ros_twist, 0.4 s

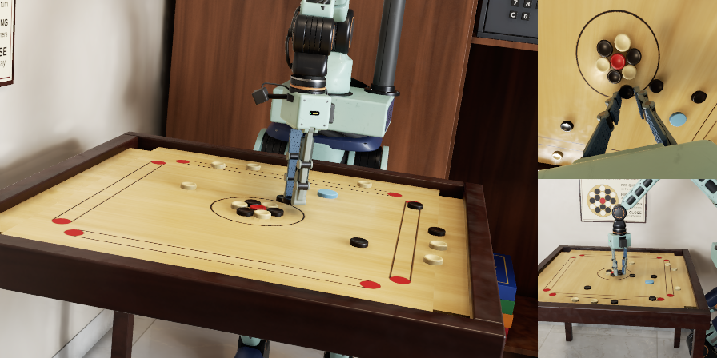R 548 47 41, 0 0 -100, -87 -50 0, 30. Base. Camera 1981 273 428, -95 -18 -25, -22 97 11

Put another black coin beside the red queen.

twist: {linear: {x: 0.002, y: -0.003, z: -0.008}, angular: {x: -0.01, y: 0.00, z: 0.02}}
gripper: {position: 0.023}
cmd_vel: {linear: {x: 0.000, y: 0.000}, angular: {z: 0.000}}
